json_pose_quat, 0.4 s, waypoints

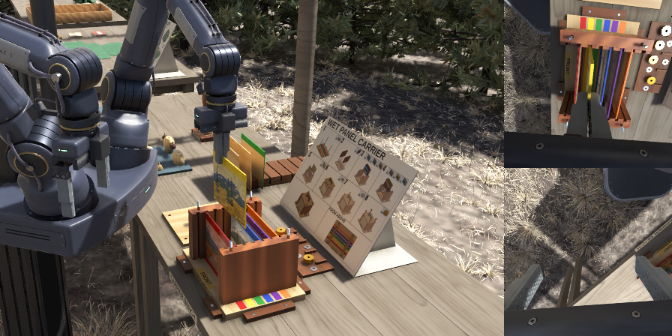R 269 -372 1141, 0 0 -100, 0 100 0, 110. L 399 -6 1081, 3 -4 -100, 75 66 0, 2. Base. Camera 800 -1221 1629, -24 88 -41, 96 27 2
{"right": {"position": [0.269, -0.372, 1.141], "rotation": [0.001, 0.000, -1.000, 0.000], "gripper": 0.110}, "left": {"position": [0.399, -0.006, 1.081], "rotation": [0.020, 0.412, 0.911, -0.011], "gripper": 0.002}, "base": [0.000, 0.000, 0.000]}

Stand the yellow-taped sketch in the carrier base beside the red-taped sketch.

{"left": {"position": [0.399, -0.010, 1.059], "rotation": [0.026, 0.421, 0.907, -0.013], "gripper": 0.000}}
